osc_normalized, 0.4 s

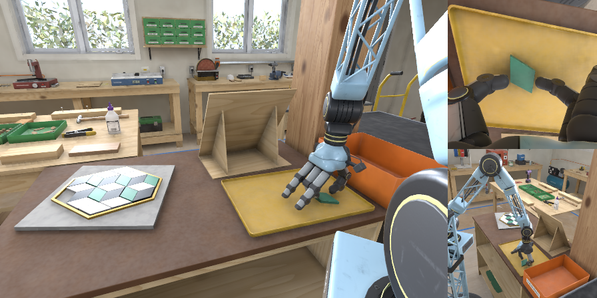R 204 -506 902, 0 0 -100, 64 77 0, 45, tips 0 -36 158, 30 123 158, 0 33 160, -30 125 157. Base. Camera 197 210 1329, 41 -82 -39, -89 -45 1

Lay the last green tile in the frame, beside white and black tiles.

[0.000, -0.004, -0.043, 0.000, 0.000, 0.000, 0.56, 0.000, 0.031, -0.004, 0.000, 0.000, 0.000, 0.000, -0.032, 0.000, 0.000, 0.000, 0.000, 0.000, 0.000, 0.000]
